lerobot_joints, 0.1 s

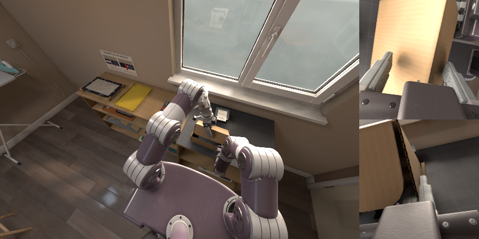R joints -17 61 67 65 18 -95 5, 486 -131 106, 99 -2 -14, -2 -100 -2, 6. L joints -14 52 11 86 -135 -34 65, 494 -12 175, -2 -41 -91, -100 1 2, 88. Torso joints 834. Base. Head 23 54. Camera 10 28 900, 54 23 -81, 39 -92 0
{"right_j1.pos": -17.0, "right_j2.pos": 61.0, "right_j3.pos": 67.3, "right_j4.pos": 65.3, "right_j5.pos": 17.9, "right_j6.pos": -95.1, "right_j7.pos": 5.5, "right_grip.pos": 6, "left_j1.pos": -14.0, "left_j2.pos": 52.1, "left_j3.pos": 11.3, "left_j4.pos": 86.1, "left_j5.pos": -134.6, "left_j6.pos": -34.2, "left_j7.pos": 64.9, "left_grip.pos": 94, "t1.pos": 834.1, "forward.pos": 0.0, "left.pos": 0.0, "turn_left.pos": 0.0, "pan.pos": 22.9, "tilt.pos": 54.3}

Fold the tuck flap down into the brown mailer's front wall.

{"right_j1.pos": -17.0, "right_j2.pos": 60.6, "right_j3.pos": 67.4, "right_j4.pos": 65.7, "right_j5.pos": 17.7, "right_j6.pos": -95.1, "right_j7.pos": 5.5, "right_grip.pos": 0, "left_j1.pos": -13.2, "left_j2.pos": 57.5, "left_j3.pos": 8.9, "left_j4.pos": 80.8, "left_j5.pos": -138.6, "left_j6.pos": -38.5, "left_j7.pos": 69.8, "left_grip.pos": 94, "t1.pos": 834.1, "forward.pos": 0.0, "left.pos": 0.3, "turn_left.pos": 0.0, "pan.pos": 22.8, "tilt.pos": 54.3}
